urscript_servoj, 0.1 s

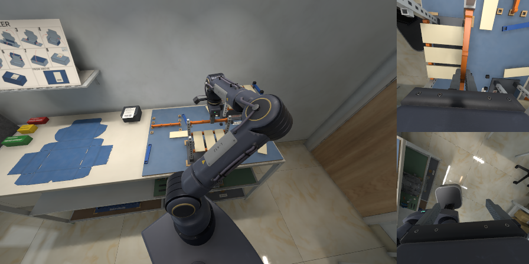R joints 11 3 18 82 -21 97 4, 390 -297 396, 0 0 -100, 0 -100 0, 110. L joints -28 52 -102 92 45 79 79, 401 440 218, 0 0 -100, 51 86 0, 11. Torso joints 574. Base. Head 53 49. Camera 20 62 725, 40 53 -75, 80 -61 0
servoj([0.1940, 0.0578, 0.3119, 1.4236, -0.3670, 1.6973, 0.0772]) # right
rq_move(0) # right
servoj([-0.4939, 0.9148, -1.7716, 1.6102, 0.7863, 1.3768, 1.3798]) # left
rq_move(230) # left
set_torso([0.574])
set_base([0.000, 0.000, 0.0000])
set_head([0.9206, 0.8500])

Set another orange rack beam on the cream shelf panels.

servoj([-0.4886, 0.9191, -1.7602, 1.6231, 0.7944, 1.3603, 1.3736]) # left
rq_move(255) # left
set_head([0.9177, 0.8493])
